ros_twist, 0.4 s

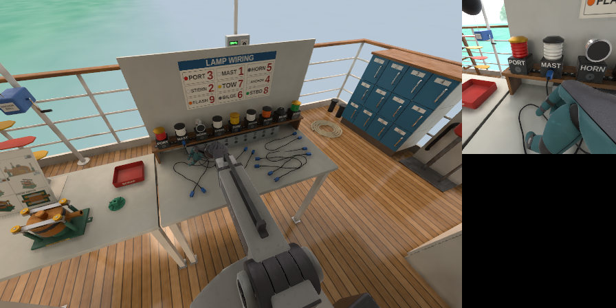R 699 56 145, 9 63 -77, 99 -14 0, 14, tips 15 25 122, 15 71 123, 6 36 86, -9 32 78, -18 33 70. Base. Camera 27 135 836, 64 -31 -71, -44 -90 0

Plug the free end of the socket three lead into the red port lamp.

twist: {linear: {x: -0.073, y: -0.006, z: -0.069}, angular: {x: 0.01, y: 0.00, z: 1.37}}
gripper: {position: 0.014}
thumb: {thumb_x: 0.000, thumb_y: 0.000, thumb_z: 0.000}
index: {index_x: 0.000, index_y: 0.000, index_z: 0.000}
middle: {middle_x: 0.000, middle_y: 0.000, middle_z: 0.000}
ring: {ring_x: 0.000, ring_y: 0.000, ring_z: 0.000}
little: {little_x: 0.000, little_y: 0.000, little_z: 0.000}
cmd_vel: {linear: {x: 0.000, y: 0.000}, angular: {z: 0.000}}
